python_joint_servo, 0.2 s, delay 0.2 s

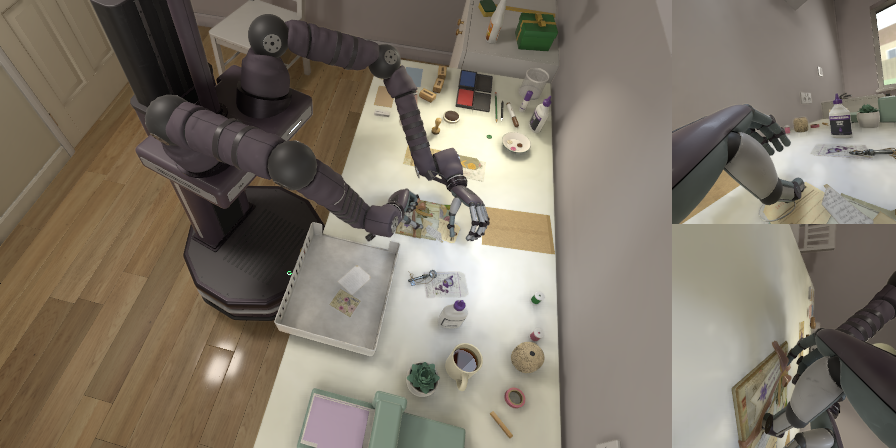R joints -2 76 6 96 -98 -31 -45, 602 148 13, 53 49 -69, -67 74 1, 51, tips 13 -3 140, 14 90 140, 7 35 77, -9 33 67, -22 32 60. L joints 45 90 37 71 -113 -36 45, 756 137 36, 31 -74 -60, -75 20 -63, 50, tips 15 -9 139, 21 -75 141, 4 -75 141, -12 -75 136, -28 -77 121. Torso joints 538. Camera 786 -651 1131, -28 48 -83, 86 52 0
right.servo_j([-0.030, 1.325, 0.109, 1.667, -1.709, -0.541, -0.788])
right.gripper.move(0.051)
right.move_thumb(0.013, -0.003, 0.140)
right.move_index(0.014, 0.090, 0.140)
right.move_middle(0.007, 0.035, 0.077)
right.move_ring(-0.009, 0.033, 0.067)
right.move_little(-0.022, 0.032, 0.060)
left.servo_j([0.791, 1.571, 0.646, 1.241, -1.968, -0.635, 0.781])
left.gripper.move(0.050)
left.move_thumb(0.015, -0.009, 0.139)
left.move_index(0.021, -0.075, 0.141)
left.move_middle(0.004, -0.075, 0.141)
left.move_ring(-0.012, -0.075, 0.136)
left.move_little(-0.028, -0.077, 0.121)
torso.move(0.538)

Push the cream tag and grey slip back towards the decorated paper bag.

right.servo_j([-0.031, 1.327, 0.106, 1.665, -1.710, -0.537, -0.786])
right.gripper.move(0.050)
right.move_thumb(0.015, -0.004, 0.140)
right.move_index(0.015, 0.088, 0.141)
right.move_ring(-0.009, 0.033, 0.069)
right.move_little(-0.022, 0.032, 0.061)
left.servo_j([0.807, 1.578, 0.651, 1.263, -1.958, -0.629, 0.749])
